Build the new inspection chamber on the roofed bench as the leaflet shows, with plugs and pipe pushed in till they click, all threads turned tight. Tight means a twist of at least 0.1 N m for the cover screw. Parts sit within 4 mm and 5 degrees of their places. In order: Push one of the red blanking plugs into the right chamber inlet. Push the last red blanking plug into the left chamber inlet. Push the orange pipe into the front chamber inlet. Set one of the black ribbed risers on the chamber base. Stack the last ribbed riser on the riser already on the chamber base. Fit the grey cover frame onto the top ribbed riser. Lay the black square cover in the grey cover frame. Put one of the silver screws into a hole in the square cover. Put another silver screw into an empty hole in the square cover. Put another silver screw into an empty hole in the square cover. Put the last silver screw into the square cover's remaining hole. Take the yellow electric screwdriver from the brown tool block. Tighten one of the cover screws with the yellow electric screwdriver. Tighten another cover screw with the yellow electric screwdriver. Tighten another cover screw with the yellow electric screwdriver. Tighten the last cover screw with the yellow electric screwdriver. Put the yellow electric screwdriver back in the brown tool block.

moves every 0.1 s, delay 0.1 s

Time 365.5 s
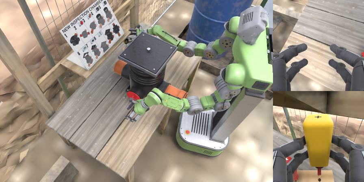C556 R480810584403524497496500600034t518476646i518526646m482526646r482475645e606805545 L491800403443582502518510598045t519530647i518469646m482469647r482531647e589793412

R502508498
R502507499
R502508499
R501507500
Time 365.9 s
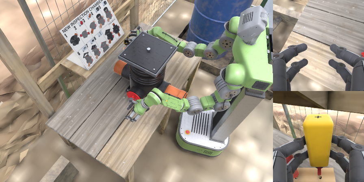C556 R481814583403525496496500600034t518476646i518526646m482526646r482476645e607806545 L491800403443582502518510598045t519530647i518469646m482469647r482531647e589793412

R501507500
R501506500
R501503499
hold
